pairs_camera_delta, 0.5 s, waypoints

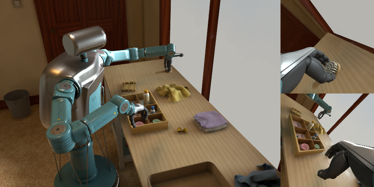R -7 141 1279, 15 79 59, 64 -53 55, 54, tips 15 12 124, 21 81 125, 4 82 125. L 219 -194 1987, 3 87 48, 21 47 -86, 34, tips 15 -21 124, 24 -70 125, 6 -70 125. Base. Camera 915, -3 -87 -48

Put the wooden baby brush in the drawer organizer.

R: position x=+0 y=+0 z=+0 grip=+1 thumb thumb_x=+0 thumb_y=-1 thumb_z=+0 index index_x=+0 index_y=+0 index_z=+0 middle middle_x=+0 middle_y=+0 middle_z=+0 | L: position x=-1 y=-19 z=-10 rotation rx=+0.0 ry=-0.1 rz=+0.2 grip=-15 thumb thumb_x=+1 thumb_y=-11 thumb_z=-2 index index_x=+0 index_y=+4 index_z=-1 middle middle_x=+0 middle_y=+4 middle_z=-1 | base forward=+0 left=+0 turn_left=+0.0
